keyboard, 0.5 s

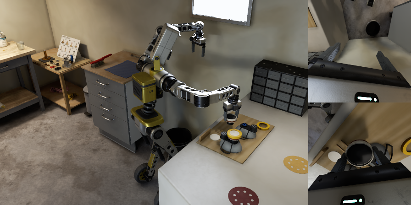R 472 1054 1589, 0 100 0, 94 0 34, 75. L 312 788 2107, 0 100 0, -51 0 86, 110. Base. Camera 1160, -2 50 86, 100 4 0

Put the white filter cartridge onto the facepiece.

R> d69 r48 s36 q47 x10
